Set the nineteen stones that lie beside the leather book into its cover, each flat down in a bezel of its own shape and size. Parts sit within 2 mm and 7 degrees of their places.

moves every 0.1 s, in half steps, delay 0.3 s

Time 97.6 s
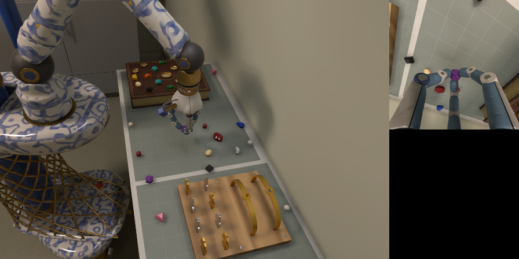C546 R507658405500600499479501598018t500485646i517510646m486508646e444549429

R485494628502514502500e478500550
R485496630500514500500
R485500628500514500500
R485504624502514500500
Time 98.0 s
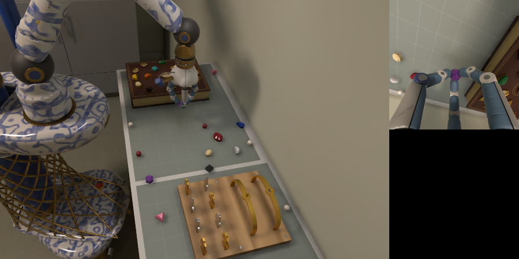C546 R504654434500600499491501600017t500485647i517509646m486508647e437546438

R487506616502514500500
R489508590502510500500
R492512560
R496512528502502500500
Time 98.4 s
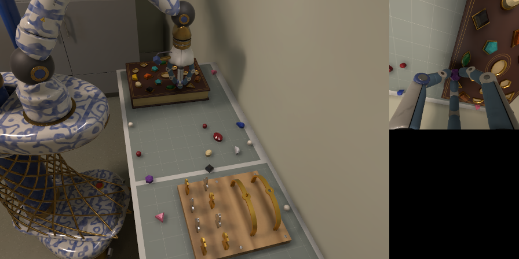C546 R501654462500600499501501600017t500485647i517509646m486508647e433548449

R500510510
R500506500
hold
hold
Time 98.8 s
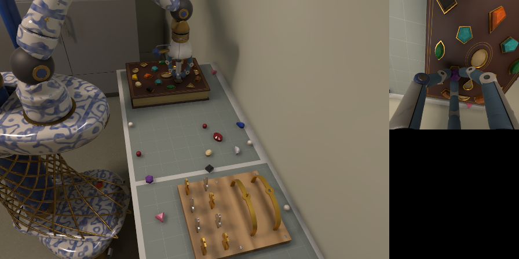C546 R499657473500600499505501600017t500485647i517509646m486508647e433550454

R500500500
hold
R500502500500502500500e498504508
R500506500
R500508500500502500500
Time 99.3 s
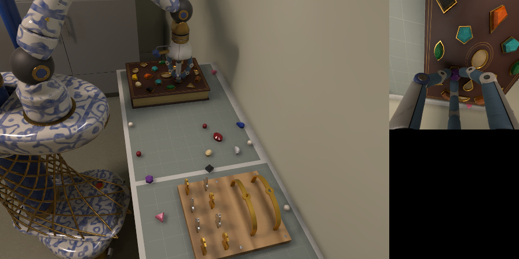C546 R500657473500600500505500600017t500485647i517509646m486508647e433550454

R500508498
R500506498
R500506500
R500504500
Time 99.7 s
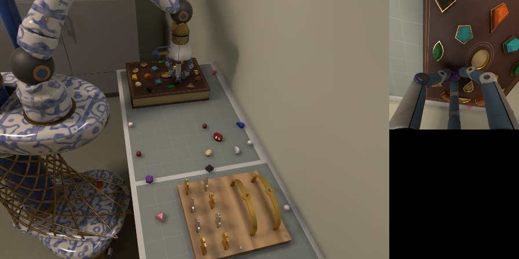C546 R500659473500600500506500600017t500485647i517509646m486508647e433551456

R500502500
hold
hold
R500502500t500504499i495498498m504497498
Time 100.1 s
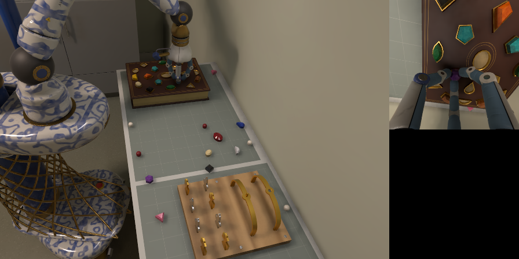C546 R500660473500600500507500600017t500485647i517509646m486508646e434552456

Rt500501499i498499499m501499499
Rt500499500i501500500m499500500
R500498500t500499500i501501500m499501500
R500496500t500498500i502501500m499501500
R500492498t500498500i502501500m498501500
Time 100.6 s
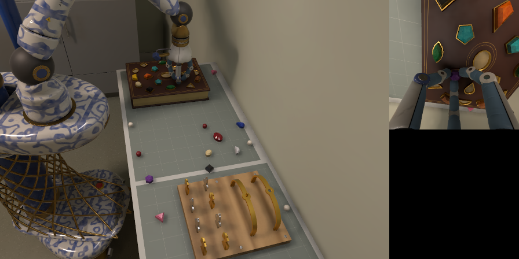C546 R500660473500600500507500600018t500485647i517510646m486508647e434552456

R502480494t500493500i505503500m495503500
R508470486500502500500t500488500i509505500m490506500
R526472460500506500500t500486500i512507500m488507500
R542478432500508500500i508505500
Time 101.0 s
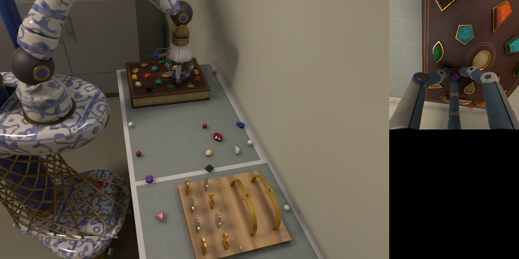C546 R500659473500600500507500600022t500482647i519511647m484509647e434551456

R555488410500512500500i503502500
R561494400500514500500
R563500394500514500500e548520478
R563504394500514500500
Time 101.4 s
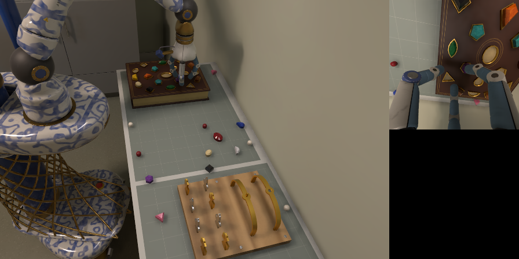C546 R505654464500600500510500599048t500468647i529517647m473516647e435550452

R563508396498514500500
R563514396498514498500
R559522402500512498500
R553528412500512498500
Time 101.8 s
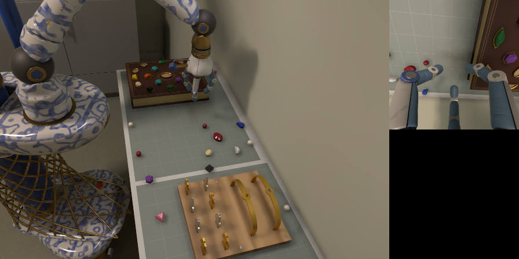C546 R518654442499600500520500598051t500467647i529517647m471517647e445554446

R544536428500510498500
R532540446500508498500
R520540468500506498500
R510536486498504498500
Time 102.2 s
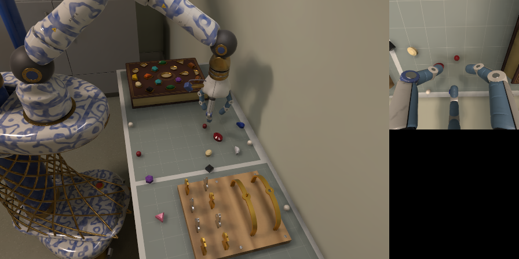C546 R530658421499600500530500595051t500467647i529517647m471517647e458563438

R504524496
R500512500
hold
hold
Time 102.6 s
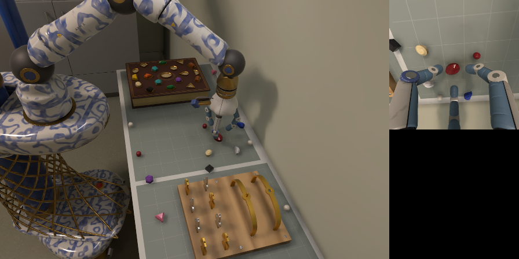C546 R535667413499600500534501594051t500467647i529517647m471517647e464570434

R500500500
hold
R500502500t500503500i498499500m503498500
R500512500t500506500i496498500m505497500
R500522500i496498500e508514506
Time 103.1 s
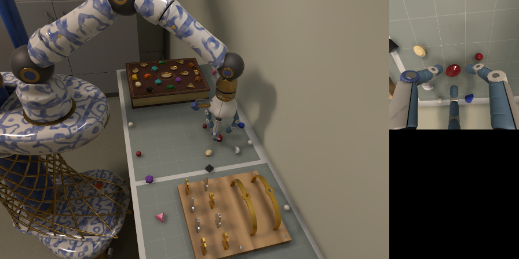C546 R535668413500600499534501594051t500467647i529517647m471517647e465571434

R500524498t500506500i496498500m505497500
R500518500t500506500i496498500m505497500
R500510500t500506500i496497500m505497500
R500504500t500506500i496497500m505497500
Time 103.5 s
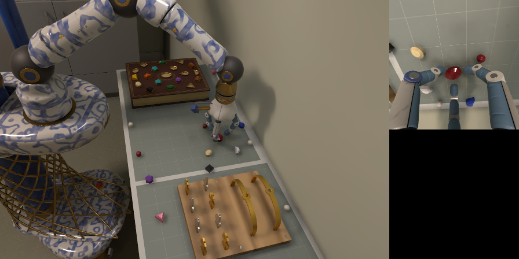C546 R535671413499600499534501594041t500472647i526515647m476514647e465572434

Rt500506500i496497500m505497500
Rt500501500i496498500m501499500
Rt500502499i499500500m502498499
Rt500506498i495497498m507495497
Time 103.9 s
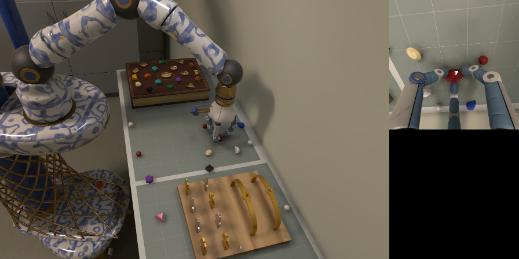C546 R536673413500600499534501594030t500479647i522512647m480512647e466573435

Rt500508497i493496497m509494496
hold
R498496500i493496497
R498482500
R498462504500496500500
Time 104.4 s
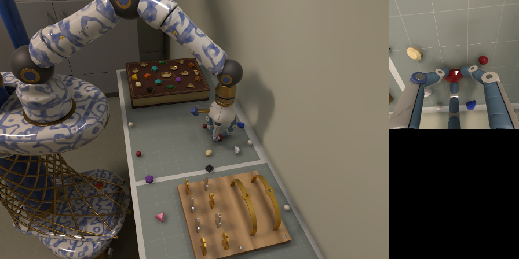C546 R535673413500600499534501594027t500480647i520512647m481511647e466573435

R490448514500486500500
R482444526500478500500
R468448542500470500500
R458454556500466500500
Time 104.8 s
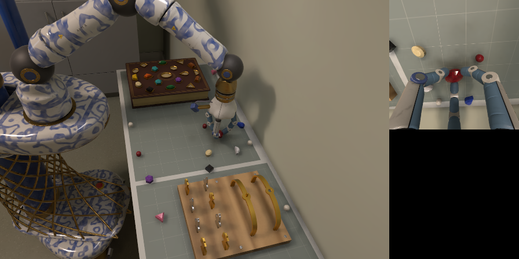C546 R535668414500600499532501595027t500480647i520512647m481511647e465571435

R446464572500462502500
R439472586500456502500e444456530
R431480596500452502500
R425488603500448502500
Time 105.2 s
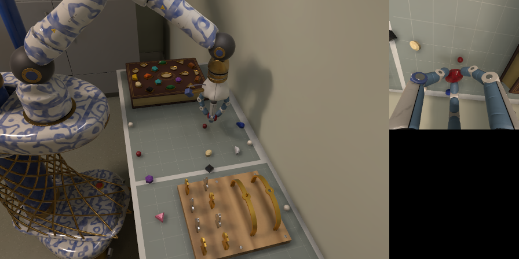C546 R528658424501600499510501600027t500480647i520512647m481511647e456561437

R425494605500448502500
R425498607500448502500
R425498607500448502500
R425498605500448500500
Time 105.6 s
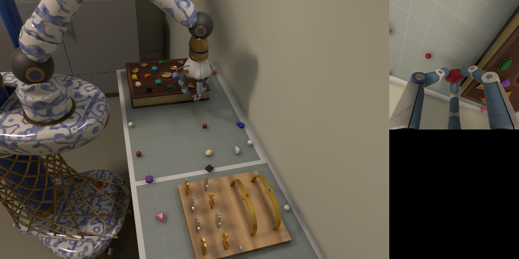C546 R513654445500600499473501596027t500480647i520512647m481511647e443552443

R427500599502450500500
R433504590502456502500e470492520
R448510568500468502500
R468512546500480502500
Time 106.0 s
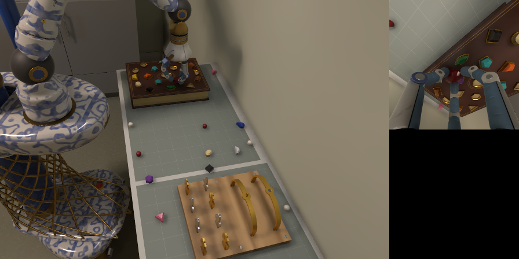C546 R497654467501600499439501579027t500480647i520512647m481511647e432547446

R484514522
R494512508
R498508502502500500500
hold
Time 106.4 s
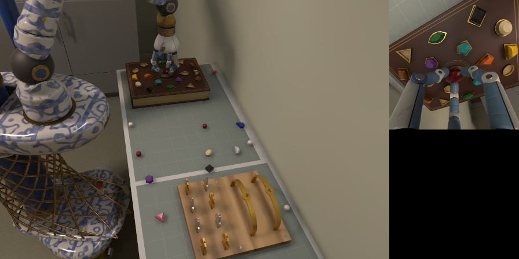C546 R487656480500600499423501564027t500480647i520512647m481511647e428546450

hold
hold
hold
R502500498500498500500
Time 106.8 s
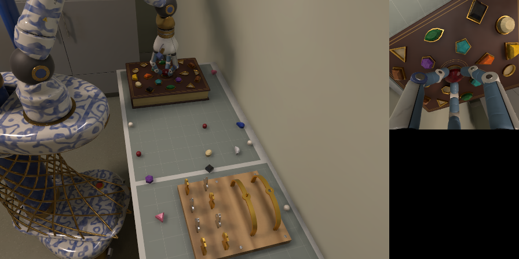C546 R487658481500600500423500564027t500480647i520512647m481511647e429546450

R502502498500494500500
R500504500498492500500
R500506500498494500500
R500508500
R500508498
R500506500
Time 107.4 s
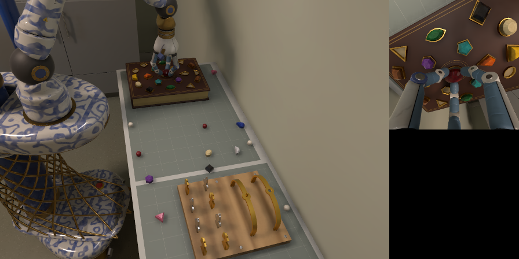C546 R487658481500600500421500561027t500480647i520512647m481511647e429546450

R500504500
hold
Rt500505498i495497498m507494497
hold
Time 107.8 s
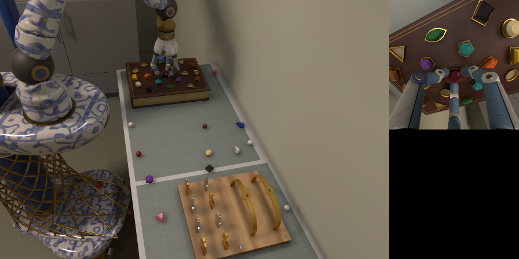C546 R487660481500600499420500560027t500480647i520512647m481511647e430547451

hold
R500502500t500503499i497498499m503497499
Rt500501500i499500500m501500500
R500500500t500499500i501500500m499501500
R500498500t500498500i502501500m499501500
R500496500t500498500i502501500m498501500
R500492498t500497500i502502500m497501500
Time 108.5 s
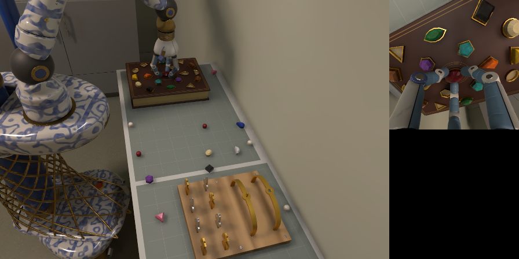C546 R487660481500600499420500560029t500479647i521512647m481512648e430547451

R502482494t500493500i505503500m495502500
R508472484500502500500t500494499i503502500m496502499
R522472458500506500500i501501500
R534478430500510500500m499500499
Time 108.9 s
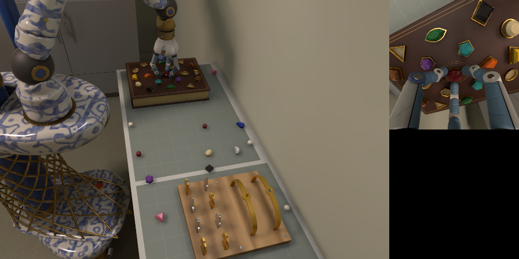C546 R487659481500600499420500560035t500476647i523513647m478513648e430547451

R543486406500514500500
R549492394500516500500
R553498390500518500500e526506476
R553500388500518500500e530510480
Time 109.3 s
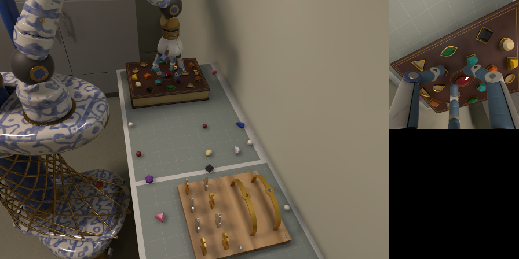C546 R492654470500600500424500565042t500471647i525515647m475515647e429545446

R553502388498518500500
R553504388498518500500
R553506390500518500500
R553508390500518500500
